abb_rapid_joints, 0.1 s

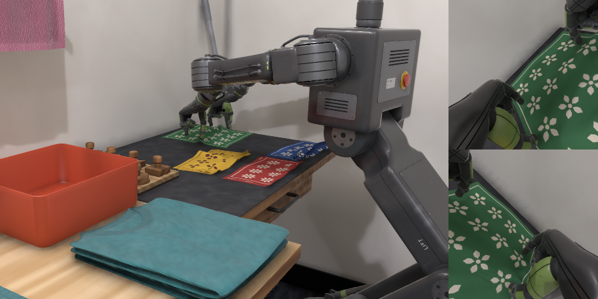R joints 73 28 -80 54 72 -44 7, 690 -187 786, 3 1 -100, 93 36 4, 37, tips 15 11 124, 15 82 125, 7 44 74, -10 40 66, -21 39 60. L joints 80 7 -97 61 -131 59 -111, 645 -1 786, 3 0 -100, -100 -1 -3, 39, tips 15 -10 125, 15 -84 125, 7 -44 75, -10 -40 66, -21 -39 60. Torso joints 343. Base. Camera -536 1182 1201, 63 -72 -27, -75 -66 2
T_ROB_R: MoveAbsJ [73.3,27.7,-80.2,54.0,72.4,-43.8,7.0], vmax, fine, tool0;
T_ROB_R: g_MoveTo 37.0;
T_ROB_R: Set_thumb [15.0,11.0,124.3];
T_ROB_R: Set_index [14.7,82.1,125.2];
T_ROB_R: Set_middle [6.6,43.8,73.8];
T_ROB_R: Set_ring [-9.6,40.4,66.4];
T_ROB_R: Set_little [-20.9,38.9,60.0];
T_ROB_L: MoveAbsJ [80.2,6.8,-97.4,60.7,-131.2,59.2,-110.6], vmax, fine, tool0;
T_ROB_L: g_MoveTo 39.2;
T_ROB_L: Set_thumb [14.8,-9.7,124.5];
T_ROB_L: Set_index [14.7,-84.0,125.4];
T_ROB_L: Set_middle [6.6,-43.8,74.7];
T_ROB_L: Set_ring [-9.9,-40.3,65.9];
T_ROB_L: Set_little [-21.4,-39.1,59.6];
Set_torso [342.8];
Set_base [0.0,0.0,0.0];

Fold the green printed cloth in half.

T_ROB_R: MoveAbsJ [72.9,27.6,-80.2,53.7,72.6,-43.6,6.2], vmax, fine, tool0;
T_ROB_R: Set_thumb [15.2,11.5,124.0];
T_ROB_R: Set_index [14.8,82.2,125.2];
T_ROB_R: Set_middle [6.6,43.7,73.3];
T_ROB_R: Set_ring [-9.6,40.5,66.4];
T_ROB_R: Set_little [-20.6,38.8,60.0];
T_ROB_L: MoveAbsJ [79.8,6.8,-97.7,60.7,-131.8,58.4,-110.3], vmax, fine, tool0;
T_ROB_L: g_MoveTo 38.9;
T_ROB_L: Set_thumb [14.8,-9.8,124.6];
T_ROB_L: Set_index [14.7,-84.2,125.4];
T_ROB_L: Set_ring [-9.9,-40.2,65.9];
T_ROB_L: Set_little [-21.1,-38.6,60.0];
Set_base [-0.1,-0.1,0.0];
